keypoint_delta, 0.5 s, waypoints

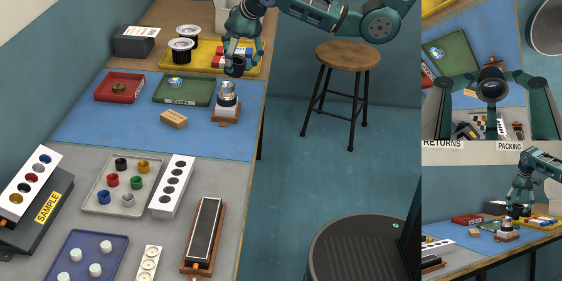R 67 603 1191, -16 99 -2, 54 7 -84, 50, tips 0 -33 152, 28 16 151, -29 17 152. Base. Camera 736, 0 59 81, 100 0 0

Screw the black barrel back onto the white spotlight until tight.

R454494463546512468552493511t500515495i481489492m520489492 B500500500
